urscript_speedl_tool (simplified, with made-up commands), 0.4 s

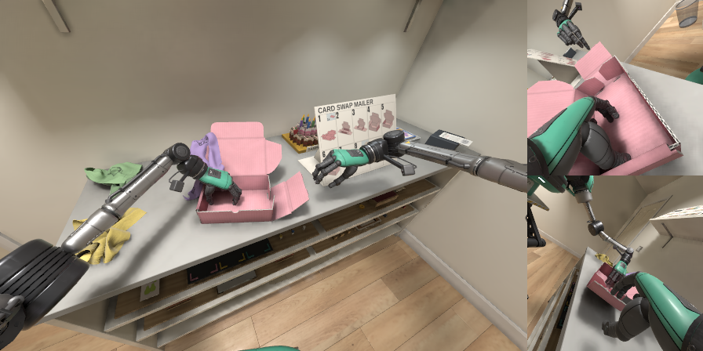R 200 381 410, -50 86 -6, -86 -50 -12, 48, tips 15 15 124, 23 78 125, 6 79 125, -10 40 66, -21 39 60. L -129 473 405, 1 100 1, -99 1 -10, 64, tips 14 -2 124, 23 -80 126, 6 -80 125, -9 -40 66, -21 -39 60. Base. Head -6 33. Camera 490, 1 66 75, 100 -1 0

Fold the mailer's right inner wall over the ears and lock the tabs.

right: speedl(in_tool([0.000, 0.000, 0.000, 0.00, 0.00, 0.00]), a=5)
right: rq_move(130)
right: set_thumb([-0.001, -0.011, 0.001])
right: set_index([0.000, 0.008, 0.001])
right: set_middle([0.000, 0.004, 0.001])
right: set_ring([0.000, 0.000, 0.004])
right: set_little([0.000, 0.000, 0.000])
left: speedl(in_tool([0.000, 0.000, 0.000, 0.00, 0.00, 0.00]), a=5)
left: rq_move(134)
left: set_thumb([0.001, -0.024, -0.001])
left: set_index([0.000, 0.000, 0.000])
left: set_middle([0.000, 0.003, 0.000])
left: set_ring([0.000, 0.000, 0.000])
left: set_little([0.000, 0.000, 0.000])
set_base([0.000, 0.000, 0.000])
set_head([0.00, 0.00])
